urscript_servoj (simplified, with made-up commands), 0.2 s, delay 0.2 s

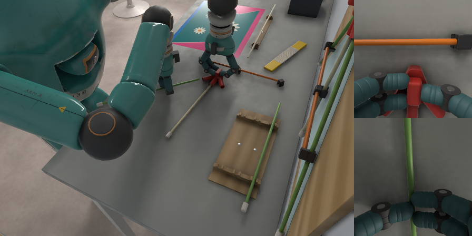R joints 108 21 -67 107 82 -95 -26, 338 114 9, -8 8 -99, -68 72 11, 0, tips 0 -9 129, 12 7 131, -12 7 130. L joints 91 76 -54 119 -93 92 58, 463 229 13, -1 1 -100, 99 -12 -1, 8, tips 0 14 129, 12 -11 130, -12 -11 130. Torso joints 307. Base. Camera 675 -354 535, -36 54 -76, 88 47 -9
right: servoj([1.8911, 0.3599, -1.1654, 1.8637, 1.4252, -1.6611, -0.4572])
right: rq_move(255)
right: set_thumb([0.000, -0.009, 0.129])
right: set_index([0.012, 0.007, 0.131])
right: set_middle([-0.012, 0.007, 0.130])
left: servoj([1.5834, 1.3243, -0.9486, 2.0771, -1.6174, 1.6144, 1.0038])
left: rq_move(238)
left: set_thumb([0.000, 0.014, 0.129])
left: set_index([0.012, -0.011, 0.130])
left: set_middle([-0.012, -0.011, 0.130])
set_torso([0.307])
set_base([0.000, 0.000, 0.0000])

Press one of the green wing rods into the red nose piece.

right: servoj([1.8915, 0.3442, -1.1737, 1.8133, 1.4135, -1.6496, -0.4971])
right: set_thumb([0.000, 0.011, 0.113])
right: set_index([0.012, -0.011, 0.118])
right: set_middle([-0.012, -0.011, 0.118])
left: servoj([1.5823, 1.3234, -0.9499, 2.0760, -1.6190, 1.6132, 1.0032])
left: rq_move(255)
left: set_thumb([0.000, -0.005, 0.117])
left: set_index([0.012, 0.007, 0.118])
left: set_middle([-0.012, 0.006, 0.119])
set_base([0.000, 0.000, -0.0001])
